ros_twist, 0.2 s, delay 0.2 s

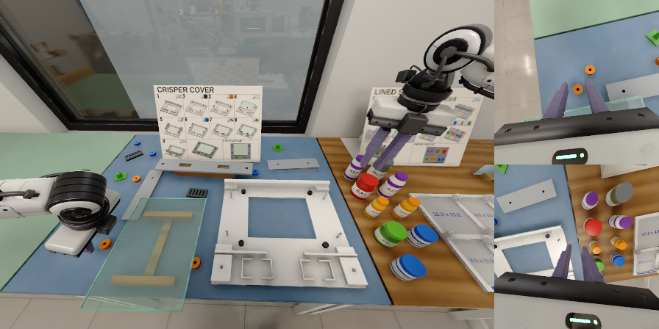R 479 -331 182, 0 0 -100, -33 -94 0, 24. L 312 408 50, 4 50 -86, 100 -7 0, 41. Base. Camera 151 2 497, 71 2 -71, 2 -100 0

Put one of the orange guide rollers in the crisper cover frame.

right_twist: {linear: {x: 0.000, y: 0.000, z: 0.000}, angular: {x: 0.00, y: 0.00, z: 0.00}}
right_gripper: {position: 0.024}
left_twist: {linear: {x: -0.001, y: 0.001, z: -0.053}, angular: {x: 0.00, y: 0.00, z: 0.00}}
left_gripper: {position: 0.041}
cmd_vel: {linear: {x: 0.000, y: 0.000}, angular: {z: 0.00}}
